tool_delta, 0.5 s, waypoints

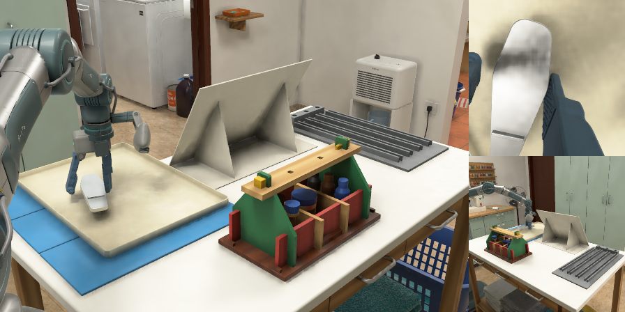R -325 616 1192, 0 100 -1, 94 1 35, 72. Base. Camera 1513, 0 41 91, 100 1 0

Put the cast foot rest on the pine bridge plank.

R500500500500500500460 B500500500
